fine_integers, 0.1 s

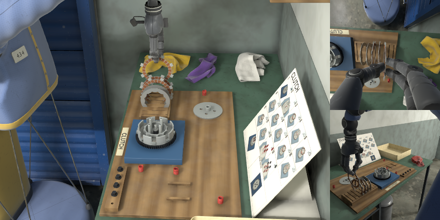R 583 175 1003, 1 3 -100, -18 98 2, 0, tips 0 -10 175, 15 10 178, -15 10 177. Base. Camera 1049 -1318 1805, -23 80 -56, 96 26 -3
58301,17520,100349,-2829,31189,396,0,0,-991,17545,1517,968,17756,-1517,1006,17729,0,0,0

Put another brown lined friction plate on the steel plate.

58221,16473,104438,-1990,31202,2975,0,0,693,16699,1517,-343,17130,-1517,-233,17168,5,-4,-9
